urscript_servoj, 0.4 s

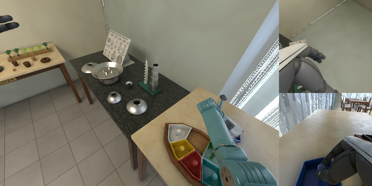R joints 42 0 -8 52 -45 -103 154, 532 -376 47, 39 -47 -79, -77 -64 0, 5, tips 15 32 124, 16 59 125, 7 44 70. L joints -1 43 62 131 94 -61 88, 365 400 529, 54 -83 17, -84 -53 9, 96, tips 15 12 123, 21 -106 124, 4 -106 125. Torso joints 388. Base. Camera 124 17 609, 71 15 -69, 20 -98 0
servoj([0.7278, -0.0024, -0.1391, 0.8996, -0.7800, -1.7932, 2.6932]) # right
rq_move(243) # right
set_thumb([0.015, 0.032, 0.124]) # right
set_index([0.016, 0.059, 0.125]) # right
set_middle([0.007, 0.044, 0.070]) # right
servoj([-0.0200, 0.7590, 1.0769, 2.2830, 1.6375, -1.0727, 1.5420]) # left
rq_move(0) # left
set_thumb([0.015, 0.012, 0.123]) # left
set_index([0.021, -0.106, 0.124]) # left
set_middle([0.004, -0.106, 0.125]) # left
set_torso([0.388])
set_base([0.000, 0.000, 0.0000])

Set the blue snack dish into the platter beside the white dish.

servoj([0.7144, 0.0039, -0.1440, 0.9759, -0.7850, -1.8314, 2.6432]) # right
rq_move(255) # right
set_thumb([0.016, 0.046, 0.120]) # right
set_index([0.017, 0.046, 0.121]) # right
set_middle([0.007, 0.044, 0.065]) # right
servoj([-0.0203, 0.7584, 1.0782, 2.2832, 1.6385, -1.0734, 1.5415]) # left
